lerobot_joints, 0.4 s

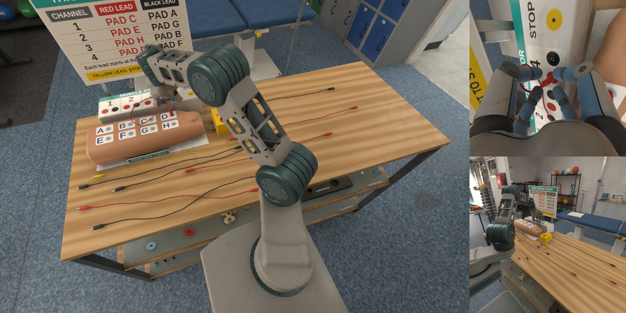R joints 20 -54 39 77 22 35 -117, 750 182 946, 53 -1 -85, -59 71 -38, 32, tips 0 -25 157, 25 0 157, 0 25 157, -25 0 157. Torso joints 566. Base. Head -18 56. Camera 8 141 1526, 53 -17 -83, -31 -95 0
{"j1.pos": 19.7, "j2.pos": -54.5, "j3.pos": 38.9, "j4.pos": 77.2, "j5.pos": 22.1, "j6.pos": 34.7, "j7.pos": -117.0, "grip.pos": 20, "thumb_x.pos": 0.0, "thumb_y.pos": -25.5, "thumb_z.pos": 157.1, "index_x.pos": 24.6, "index_y.pos": 0.0, "index_z.pos": 156.9, "middle_x.pos": 0.0, "middle_y.pos": 25.5, "middle_z.pos": 156.5, "ring_x.pos": -25.3, "ring_y.pos": 0.0, "ring_z.pos": 157.2, "t1.pos": 566.2, "forward.pos": 0.0, "left.pos": 0.0, "turn_left.pos": 0.0, "pan.pos": -18.1, "tilt.pos": 55.8}

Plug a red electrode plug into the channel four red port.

{"j1.pos": 19.8, "j2.pos": -54.9, "j3.pos": 38.2, "j4.pos": 77.8, "j5.pos": 22.4, "j6.pos": 35.0, "j7.pos": -117.0, "grip.pos": 20, "thumb_x.pos": 0.0, "thumb_y.pos": -25.7, "thumb_z.pos": 156.4, "index_x.pos": 26.0, "index_y.pos": 0.0, "index_z.pos": 157.8, "middle_x.pos": 0.0, "middle_y.pos": 25.9, "middle_z.pos": 157.2, "ring_x.pos": -26.0, "ring_y.pos": 0.0, "ring_z.pos": 156.9, "t1.pos": 566.2, "forward.pos": -0.1, "left.pos": 0.0, "turn_left.pos": 0.0, "pan.pos": -18.0, "tilt.pos": 55.8}
